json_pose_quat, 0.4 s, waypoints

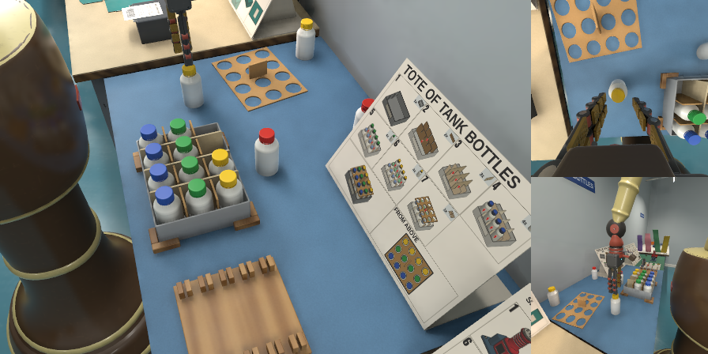R 458 112 164, 0 -1 -100, -1 -100 1, 53. Base. Camera 322 -855 777, 22 63 -75, 94 -34 0
{"arm": {"position": [0.458, 0.112, 0.164], "rotation": [0.007, 1.000, -0.007, 0.002], "gripper": 0.053}, "base": [0.000, 0.000, 0.000]}

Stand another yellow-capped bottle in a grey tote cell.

{"arm": {"position": [0.459, 0.119, 0.163], "rotation": [0.002, 1.000, -0.007, 0.002], "gripper": 0.054}}
